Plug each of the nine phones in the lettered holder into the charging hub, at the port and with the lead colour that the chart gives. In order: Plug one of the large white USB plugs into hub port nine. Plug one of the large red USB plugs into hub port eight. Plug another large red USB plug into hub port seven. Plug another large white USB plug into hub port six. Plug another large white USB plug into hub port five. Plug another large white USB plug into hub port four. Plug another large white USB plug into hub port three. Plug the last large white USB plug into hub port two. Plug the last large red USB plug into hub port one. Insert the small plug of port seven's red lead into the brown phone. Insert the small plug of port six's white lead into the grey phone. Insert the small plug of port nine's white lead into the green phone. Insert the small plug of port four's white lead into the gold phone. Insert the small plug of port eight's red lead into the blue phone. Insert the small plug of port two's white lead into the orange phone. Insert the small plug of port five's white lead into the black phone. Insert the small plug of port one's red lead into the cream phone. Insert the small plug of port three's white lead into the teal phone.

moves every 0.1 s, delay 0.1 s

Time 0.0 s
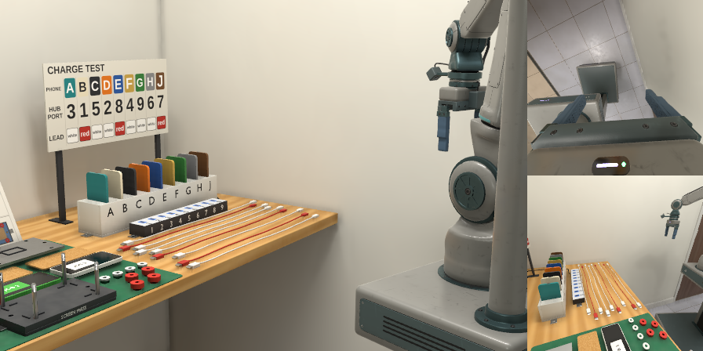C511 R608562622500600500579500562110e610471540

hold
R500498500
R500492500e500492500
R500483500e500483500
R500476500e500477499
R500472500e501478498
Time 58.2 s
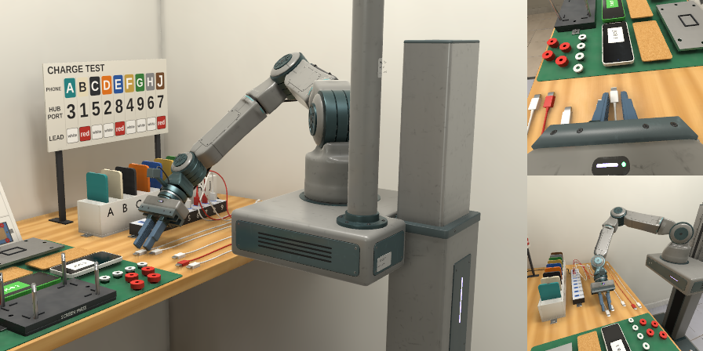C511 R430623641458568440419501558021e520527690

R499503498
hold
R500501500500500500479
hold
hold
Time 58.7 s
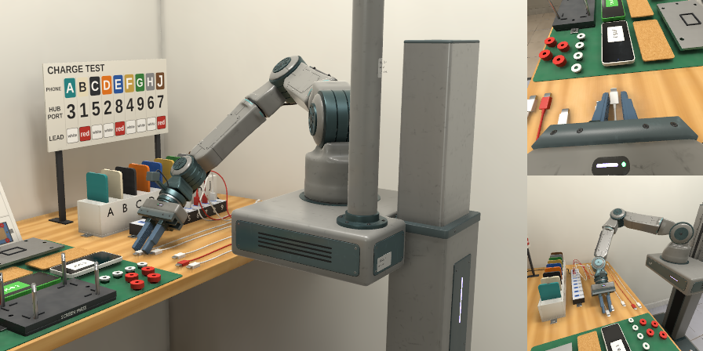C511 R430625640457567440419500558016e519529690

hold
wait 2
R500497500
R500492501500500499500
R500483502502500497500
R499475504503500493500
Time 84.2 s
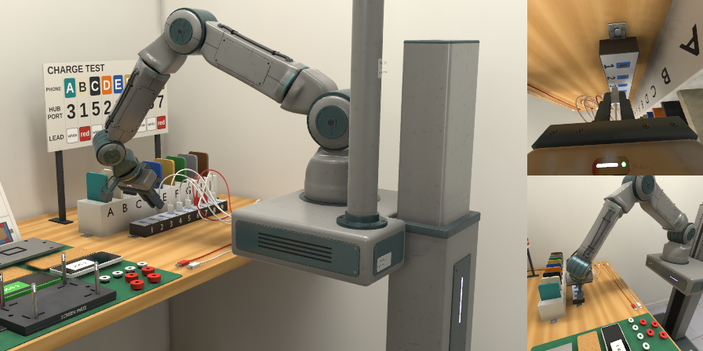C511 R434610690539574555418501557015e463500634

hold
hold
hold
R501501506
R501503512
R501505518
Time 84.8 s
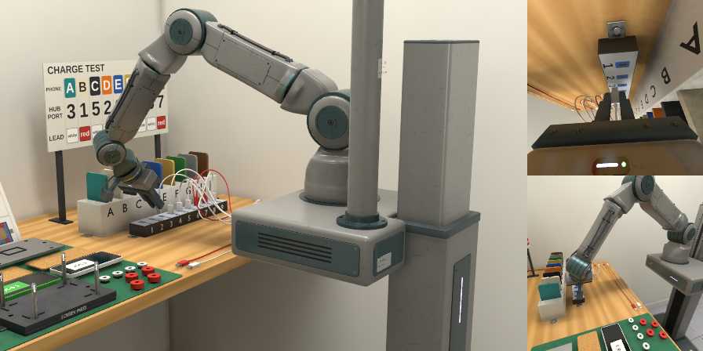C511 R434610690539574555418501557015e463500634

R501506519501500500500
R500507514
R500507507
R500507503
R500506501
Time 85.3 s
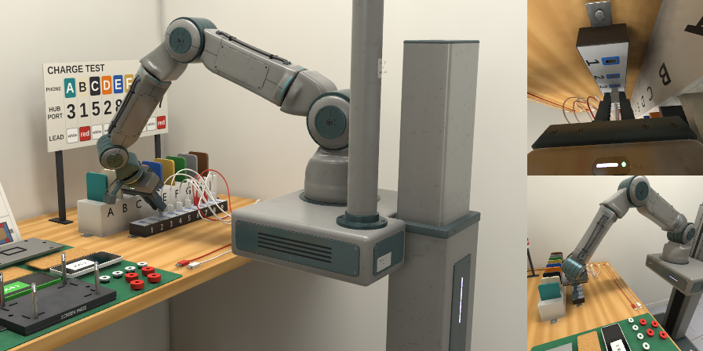C511 R434613698539573556418500557015e462504638

R500507500
R500510500
R500512500
R500513500
R500510500499500500500
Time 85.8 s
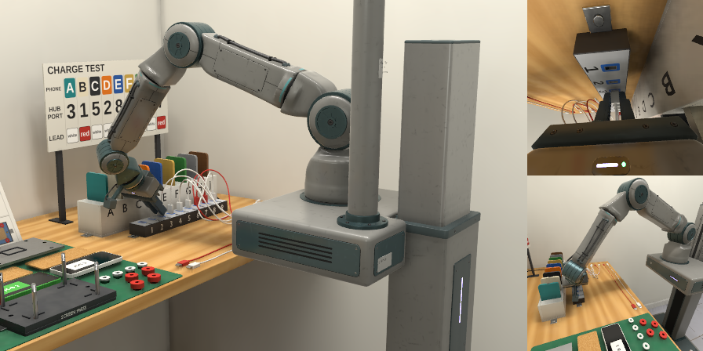C511 R434616698539573556418500557015e461507638

hold
hold
R500504500e503499505
R500501500
R500500500
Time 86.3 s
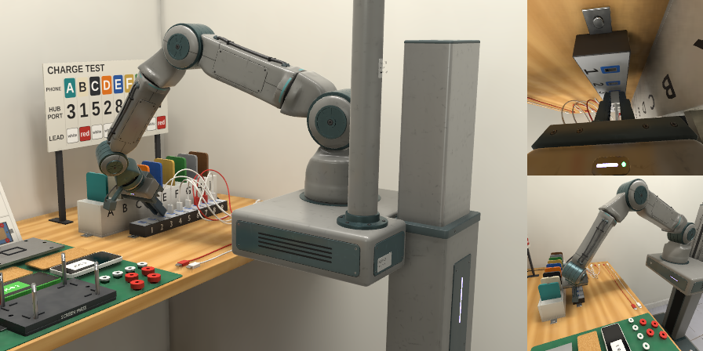C511 R434617698540572556418500557015e461508638

R500500500499500501510
R500500500500500500500
hold
hold
hold
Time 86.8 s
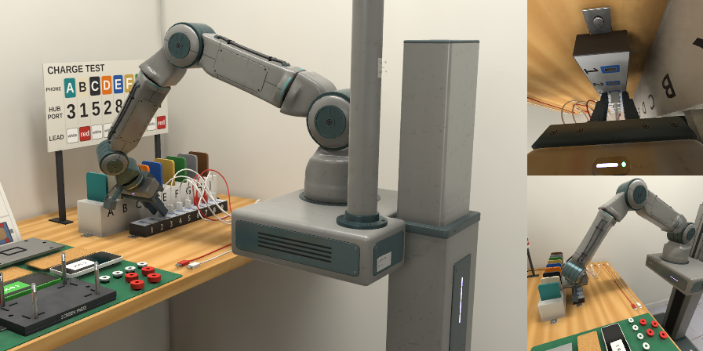C511 R434617698540573556418501557025e462507639

hold
R499497497
R498493494
R497488487498500502500
R499483479495500504500
R503480470491500506500
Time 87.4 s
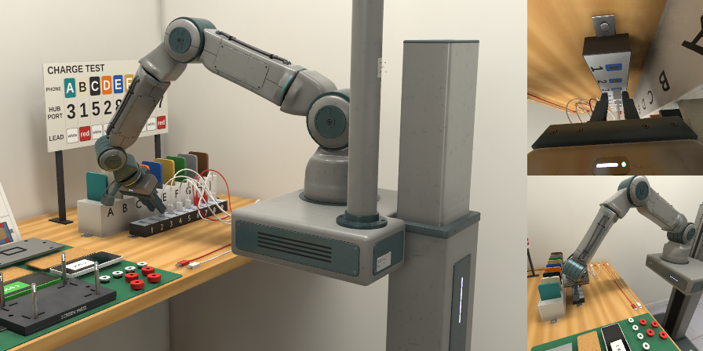C511 R433613694538575554418500557025e462504638

R509480462488500509500
R515484456484501512500
R520489452481501513500
R523494449480501514500
R522497447479500514500
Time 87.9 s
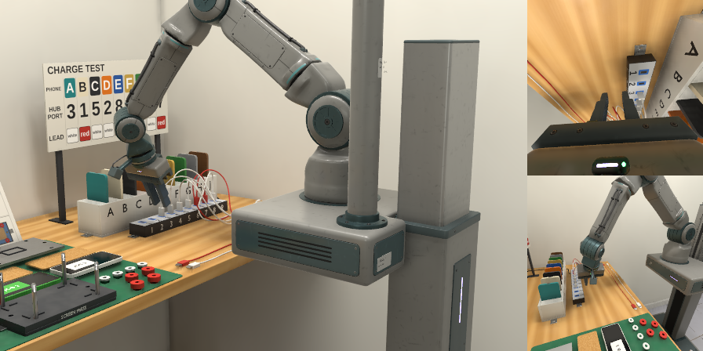C511 R440605673523592533418499558025e476484637

R521498445479500514500
R520499445479501514500
R519500445479501515500
R519502444479501515500
R519504445479500514500
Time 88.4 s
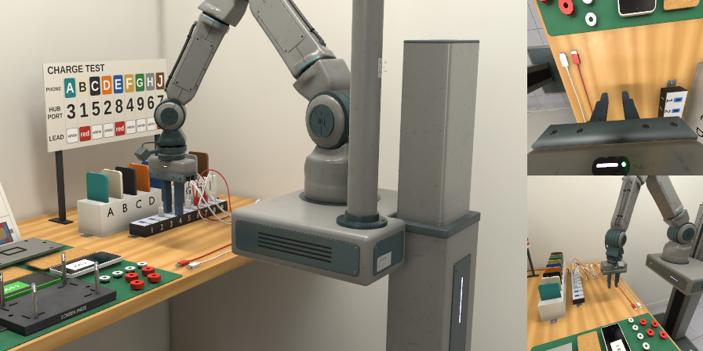C511 R450605645497600498419499559025e495471642

R518507446479500514500
R516512451480500513500
R515518456483501512500
R512521466487501509500
R509521474491500506500
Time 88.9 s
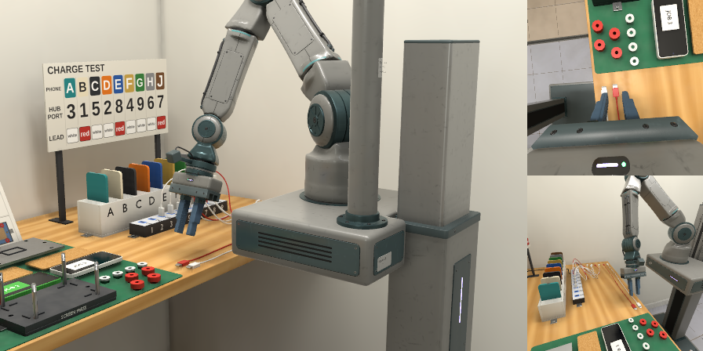C511 R459611619476591467420500560025e506477658

R506517484
R504512492
hold
R501502499
R500500500
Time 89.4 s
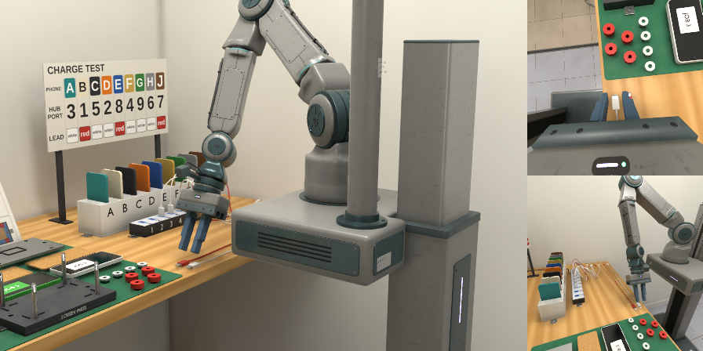C511 R461617614472588462419500559025e502485664

hold
hold
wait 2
R502503502495500503496
R505507505490500507500
R508510509485499510500
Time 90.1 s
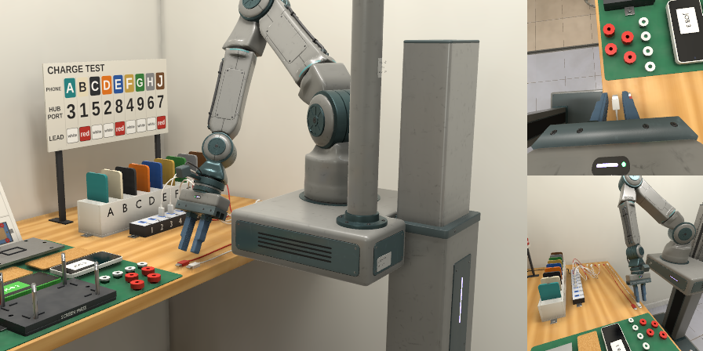C511 R461617613471587460419500559021e503487667

R508511510483499512500
R505511507485499512500
R503510504489500509500
R500509499494500505500
R498508497
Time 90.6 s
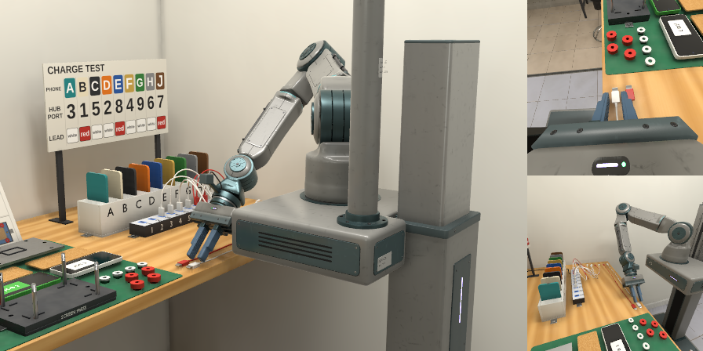C511 R464623617458568441419500558021e539522691

R498506497
R499504498
hold
R500501500500500500479
hold
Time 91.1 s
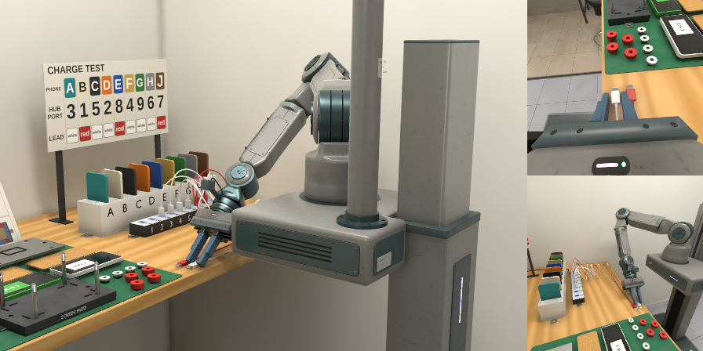C511 R464625616456566439419500558021e540527692

hold
hold
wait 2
R499497500
R498491501501500499500
R495482504503501498500
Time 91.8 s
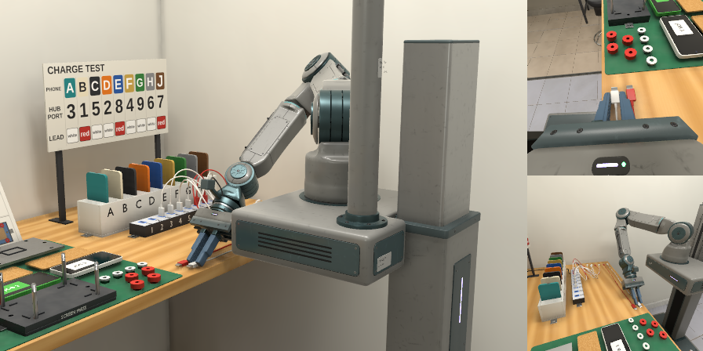C511 R464625616457566439419500558015e540527692

R491475509506504497500
R484468516509507495500
R477464523513511492500
R472465528516515489500
R470467530517518488500
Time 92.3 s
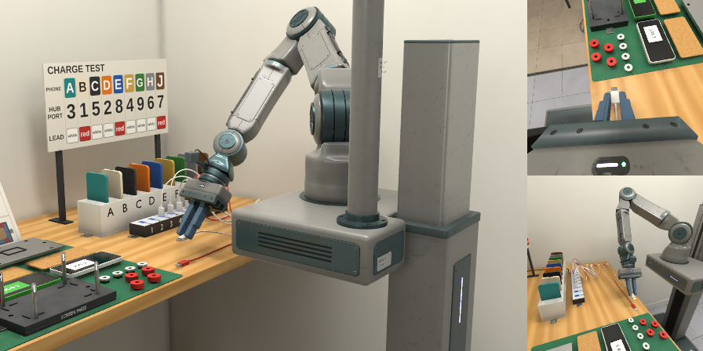C511 R456609625458579456426498568015e530499683

R470470532517519487500
R471472534516520487500
R473476533516519487500
R475479533516517488500
R476482536517514487500e464488443
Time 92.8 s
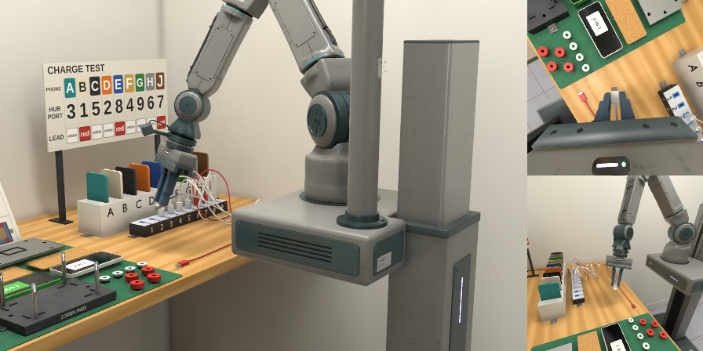C511 R441595641469595494451490587015e507466645

R478486540518511485500
R480491544520506483500
R482497545520502481500
R485503544519497478500
R489508543517492476500
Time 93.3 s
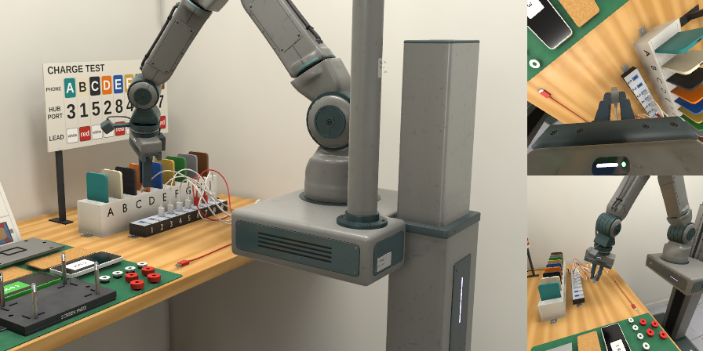C511 R430590662497596527457474587015e489466625

R493514538514487474500
R496519533511484473500
R499526527508483473500
R502531522505484473500
R505531515503487477500
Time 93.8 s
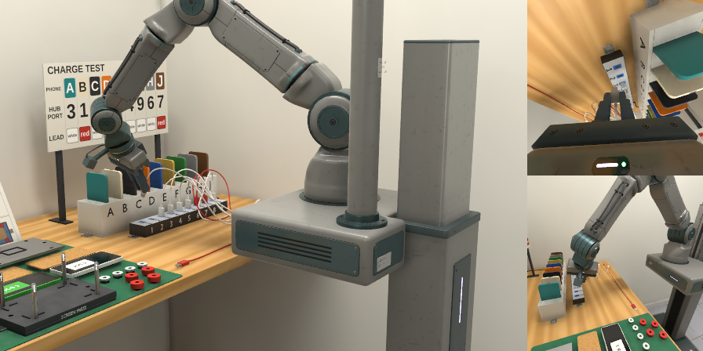C511 R427598678528583549428485568015e469485625

R505529511502490483500
R504523507501493490500
R503516504
R502508501500499499500
hold
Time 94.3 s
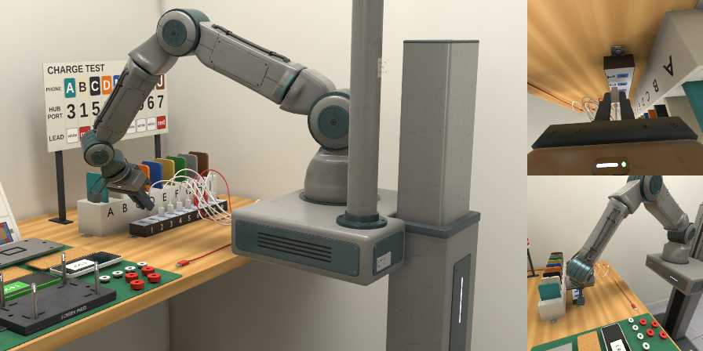C511 R429609682539574555418500557015e460500627

hold
hold
hold
hold
hold
R500502506
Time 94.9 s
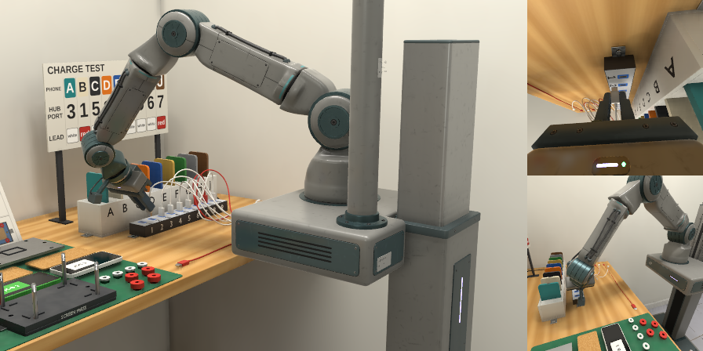C511 R429610682539574555418500557015e460500627

R500504512
R501505518
R501505519
R500506515
R500507508501500500500
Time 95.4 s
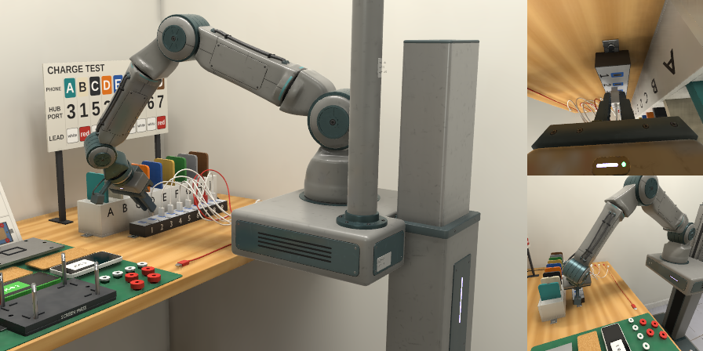C511 R429611688539574555418501557015e459503630

R500507503
R500506501
R500508500
R500510499
R500511499
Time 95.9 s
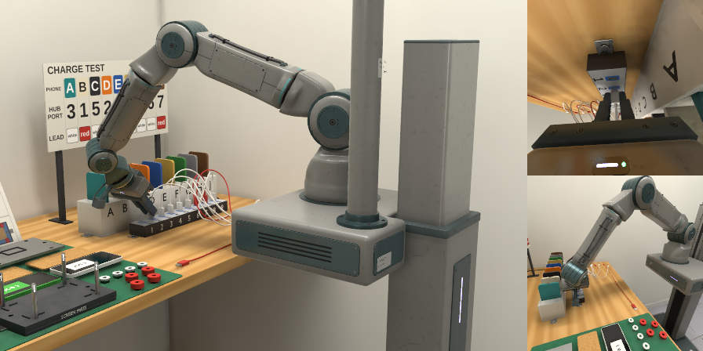C511 R429615691539573556418500557015e458506631

R500514500
hold
R500514500
hold
hold
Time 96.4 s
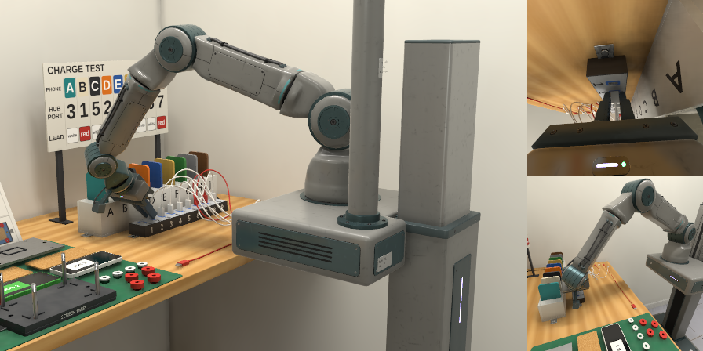C511 R429617691540572556418500558015e457508631

R500504500
R500501500
hold
R500500500499500500510
hold
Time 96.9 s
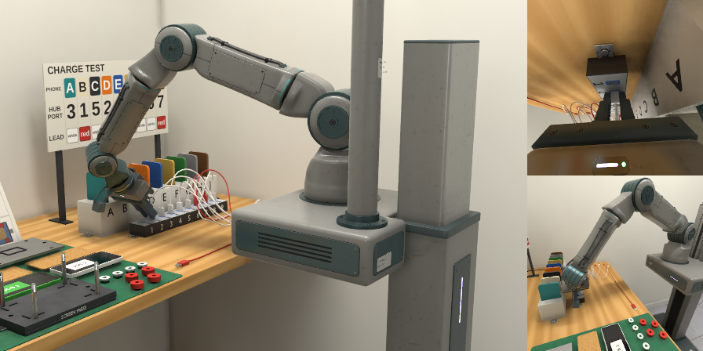C511 R429617691539573556418500557015e458508631

hold
hold
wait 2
R499497497
R498493493499500500500
R498487486497500500500
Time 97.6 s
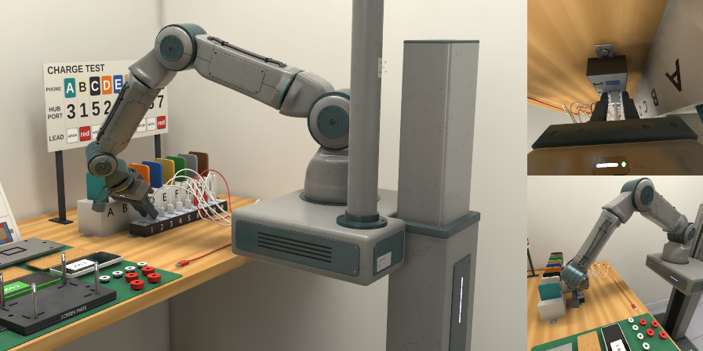C511 R429617691539573555418501557025e458507631

R500483479493501501500
R504480470488502501500
R511480463483503501500
R518484459479504502500
R522489457477504503500
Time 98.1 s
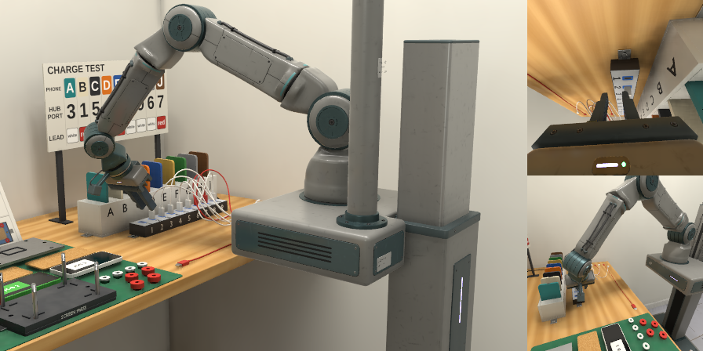C511 R430608678539582542419509559025e464496632

R524494455477504505500
R523497453477503507500
R522498452478503510500
R521499452480503513500
R519501452481502516500
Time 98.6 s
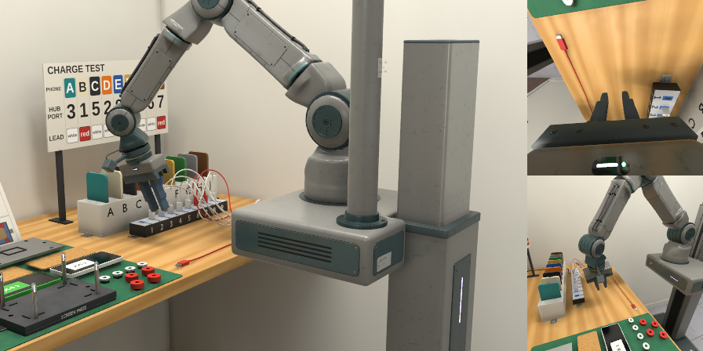C511 R440605657533594509421522557025e479482639

R518502452482502518500
R516505453483502520500
R515508456483503522500
R513513460485503522500
R512517466487503520500
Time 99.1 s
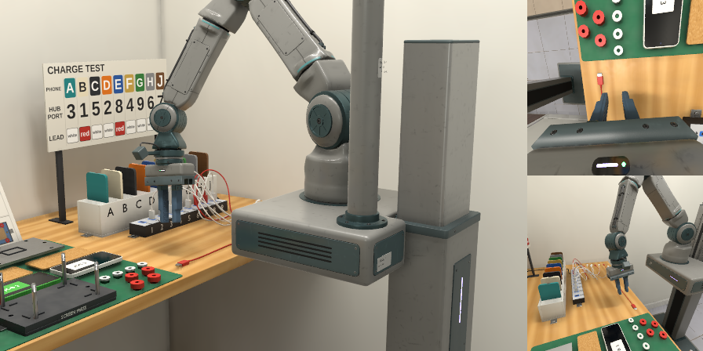C511 R449606632503598478417514554025e496475649

R509520473490502516500
R507520480493501511500
R505516487496500506500
R504512492
R502506497
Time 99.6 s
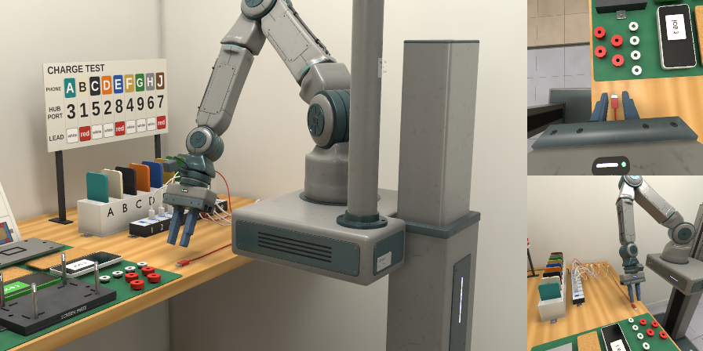C511 R454615618476589462416501555025e503486665

hold
R500500500
hold
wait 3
R502503503495501503500
R504507506490501507500
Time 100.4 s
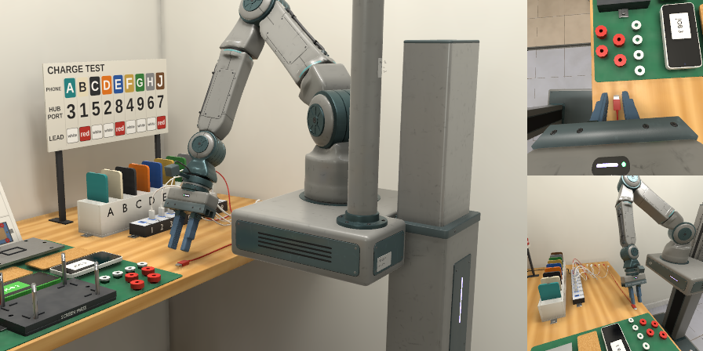C511 R455617617475588461416500555025e502488666

R507510511484502510500
R507511512482502512500
R504511509485502511500
R502511505489501509500
R499510499
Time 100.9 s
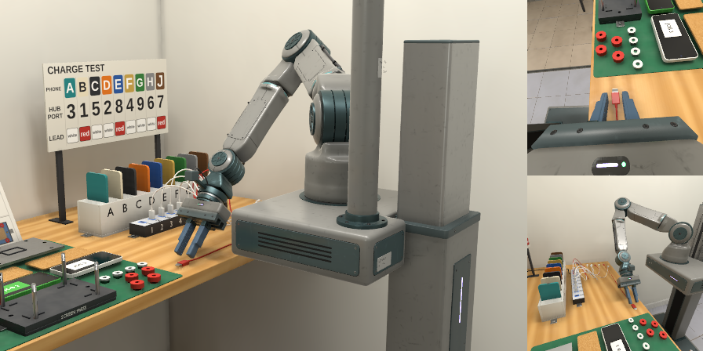C511 R458622621460571442418500557025e530516689

R498508497
R498505497
R499503498500500500500
R500501500
R500501500500500500475
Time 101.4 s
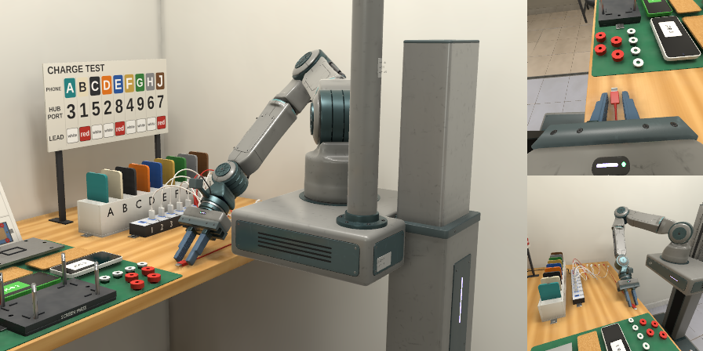C511 R457625620457567439418500557025e534525692

hold
hold
hold
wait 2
R500497501
R499493501
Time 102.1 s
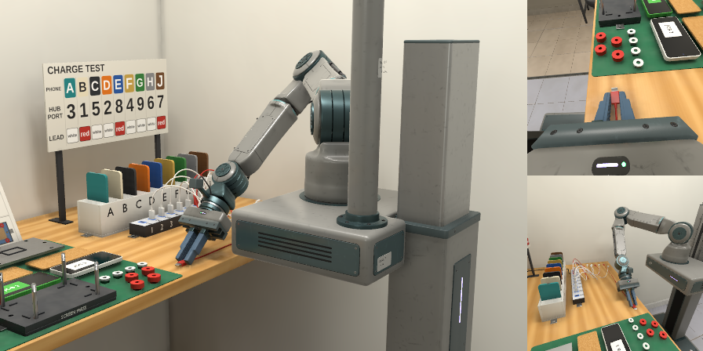C511 R457625620457566439418500557015e534526692

R497484503502501498500
R495477506504501495500
R490472510507503491500
R486471514509505488500
R483471518512508484500
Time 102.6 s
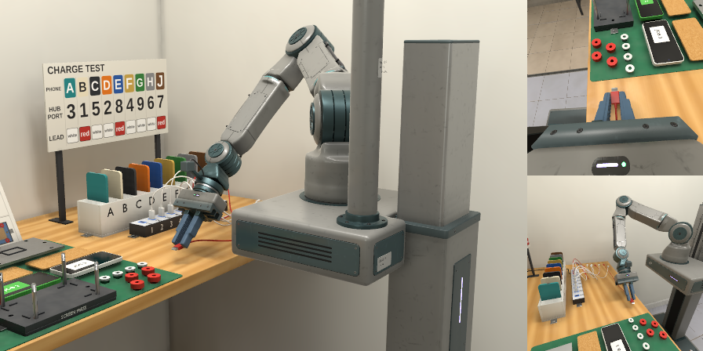C511 R455616623461573444419502559015e529510687

R481472521514511481500
R479473523515514480500
R477474524516516480500
R477475526517516481500
R477476528518516482500
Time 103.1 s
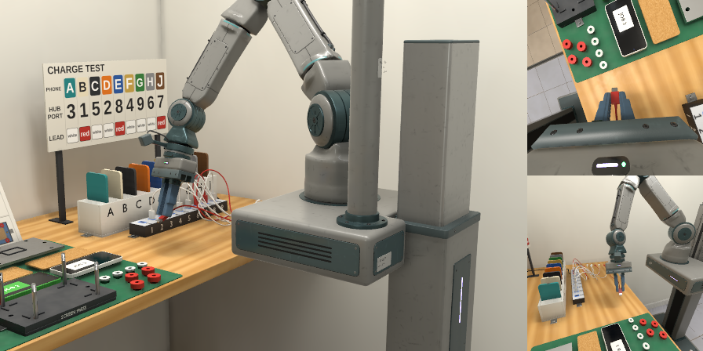C511 R444601635481595473439510578015e507475657

R476478531519515483500
R476480534521513484500
R475485537522508484500
R475491540523502484500
R477500541522495483500
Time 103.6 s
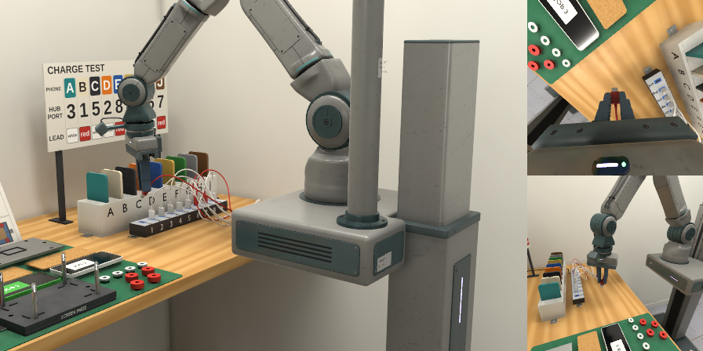C511 R433591650504600506457497590015e489469630

R480508540520489482500
R486516536517484480500
R490522531514480478500
R496528525510479478500
R500532520507480480500
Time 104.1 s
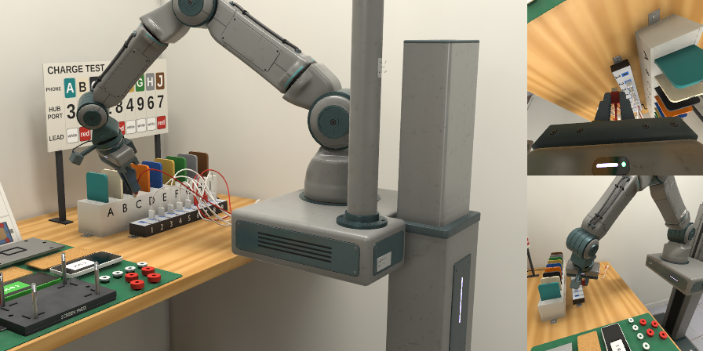C511 R422596670532585543434488574015e468485625

R503533514505484484500
R504529509503488488500
R503521505501493493500
R502513503
R501506502
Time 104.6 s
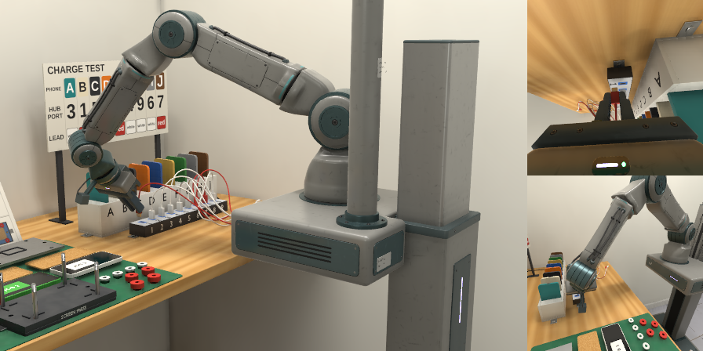C511 R423609675539574555418500557015e458501623

hold
hold
hold
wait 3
R500502506
R501504512501500499500
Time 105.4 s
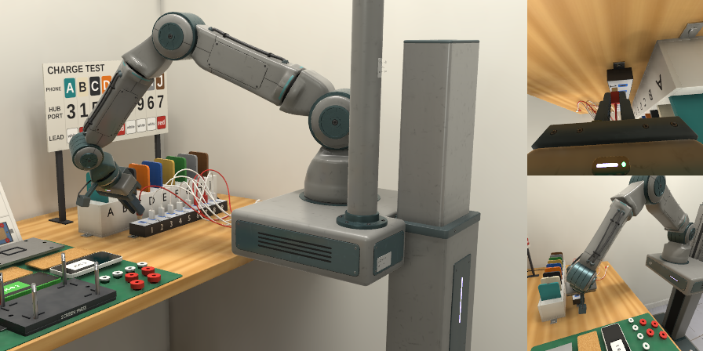C511 R424610675539574555418500557015e458502624

R501505518
R500506518
R500506514
R501507508
R500506503
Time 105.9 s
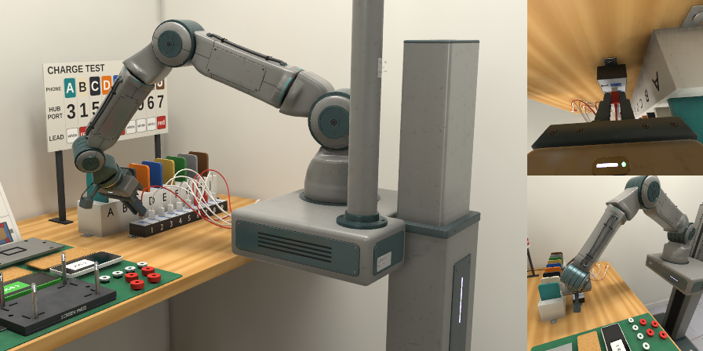C511 R424612682539573555418501557015e457506627

R500507500
R500508500
R501510500
R501511500
R501512500
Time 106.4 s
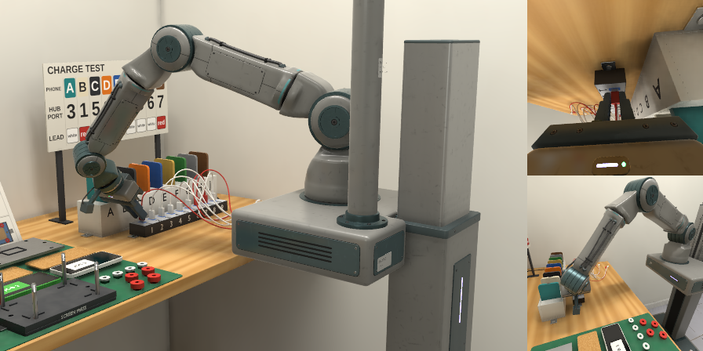C511 R424616683539573556418500557015e456508628

R501511500
hold
hold
R500504500
R501501500
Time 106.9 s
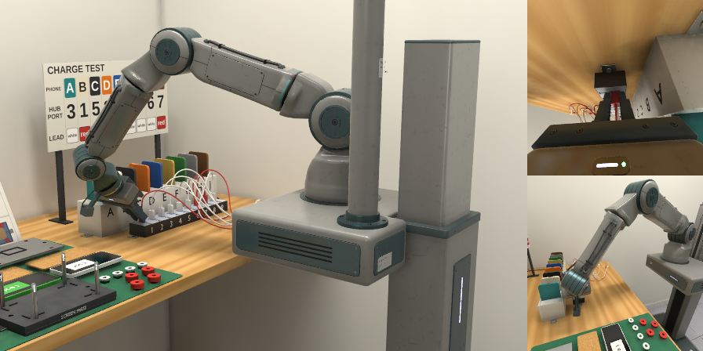C511 R424617683540572556418500557015e455510627

R501500500
R501500500499500500510
R500500500500500500500
R500500500
hold
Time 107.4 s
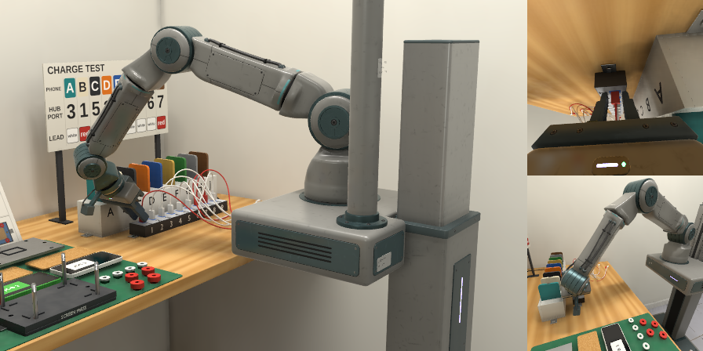C511 R424617683539573555418500557025e456509628

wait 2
R499497497
R498492494500501500500
R499482491501503503500
R502472489503507506500
R510462491506513511500
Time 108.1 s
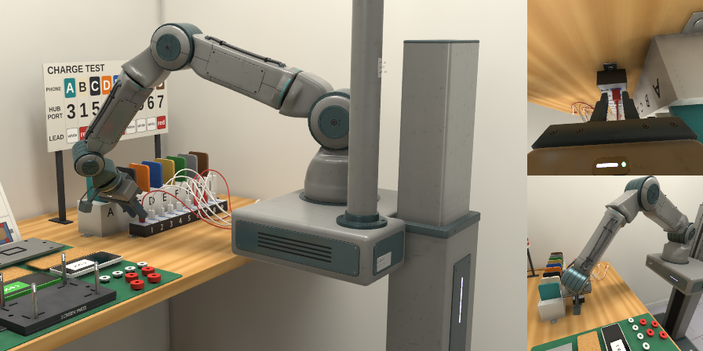C511 R423613681539574555419499559025e457506626

R518456495508519515500
R528455504510524519500
R536457511511527521495
R542464520511528522500
R545471526510528521500
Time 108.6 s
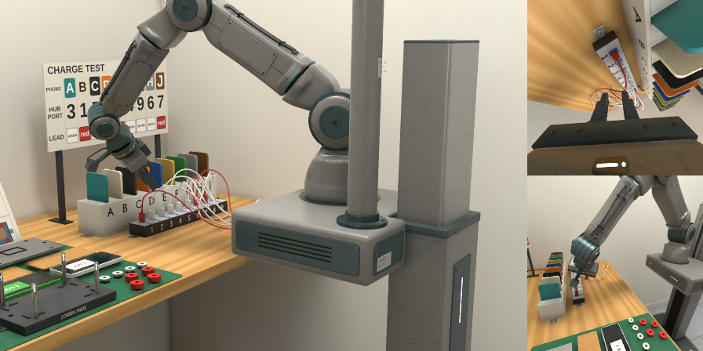C511 R434592681536576554448469580020e468485621

R548480531510529521500
R549486534510529521500
R549490535510529521500
R549493537510529521500
R549496538509529520500
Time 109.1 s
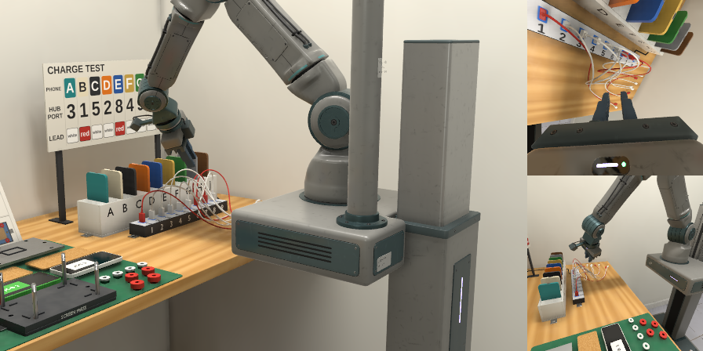C511 R456582694533580551503446584020e481471622

R548498539509530520500
R548500539509530520500
R548503538509530520500
R548506538508530520500
R547510538508530519500
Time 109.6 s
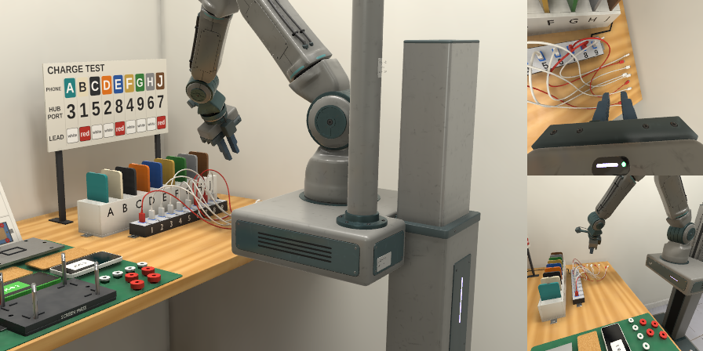C511 R481581714529583548562446556020e488469630

R546515538508530519500
R544521535508531519500
R541529531507531519500
R535537527507530519500
R528545521506528517500
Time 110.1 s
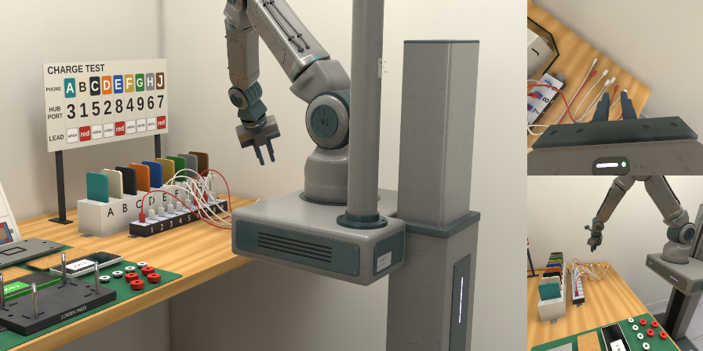C511 R507591734525586544596473498020e493476648

R522548517505526515500
R516545512504520512500
R512537508503513508500
R507525504501507504500
R504515502
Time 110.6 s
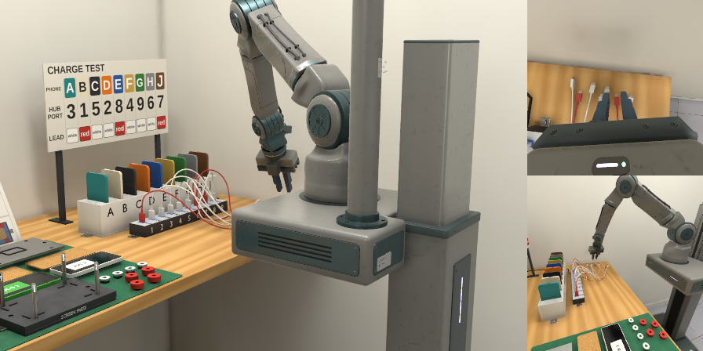C511 R518613742522588542591498458020e496491665

R502507501
hold
hold
hold
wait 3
R498503497505500498500
